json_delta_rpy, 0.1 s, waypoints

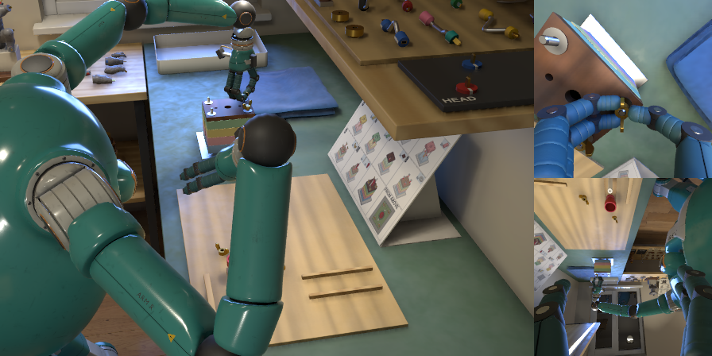R 302 -243 332, 8 76 -64, -100 10 -1, 126, tips 0 -75 146, 12 74 147, -12 74 147. L 607 447 126, -1 0 -100, 86 51 0, 6, tips 0 14 129, 12 -10 130, -12 -9 130. Base. Camera -23 -1096 877, 35 78 -52, 91 -42 0

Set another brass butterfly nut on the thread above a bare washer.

{"right": {"position": {"x": 0.4, "y": -0.1, "z": 0.1}, "thumb": {"thumb_x": 0.0, "thumb_y": 0.1, "thumb_z": 0.0}, "index": {"index_x": 0.0, "index_y": -0.1, "index_z": 0.0}, "middle": {"middle_x": 0.0, "middle_y": -0.1, "middle_z": 0.0}}, "left": {"position": {"x": 0.5, "y": -0.4, "z": 0.9}, "rotation": {"roll": 0.0, "pitch": -0.1, "yaw": 0.0}, "grip": 0.10, "thumb": {"thumb_x": 0.0, "thumb_y": 4.7, "thumb_z": 0.2}, "index": {"index_x": 0.0, "index_y": -3.9, "index_z": 0.3}, "middle": {"middle_x": 0.0, "middle_y": -3.8, "middle_z": 0.3}}, "base": {"forward": 0.2, "left": 0.3, "turn_left": 0.0}}
